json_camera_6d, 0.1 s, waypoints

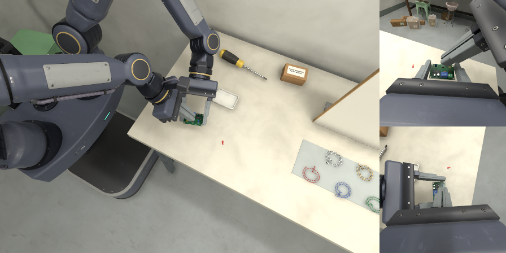R 1 -30 606, 57 42 71, -18 90 -39, 2. L 11 -22 632, -15 98 14, -98 -16 9, 59. Camera 649, -2 -38 -92
{"right": {"position": [0.001, -0.030, 0.606], "rotation": [0.801, -0.096, -0.591, -0.177, 0.905, -0.387], "gripper": 0.002}, "left": {"position": [0.011, -0.022, 0.632], "rotation": [-0.106, 0.121, -0.987, -0.983, -0.159, 0.086], "gripper": 0.059}}

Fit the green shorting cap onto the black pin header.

{"right": {"position": [0.006, -0.025, 0.615], "rotation": [0.799, -0.092, -0.594, -0.183, 0.904, -0.386], "gripper": 0.000}, "left": {"position": [0.010, -0.022, 0.633], "rotation": [-0.101, 0.123, -0.987, -0.985, -0.150, 0.083], "gripper": 0.049}}
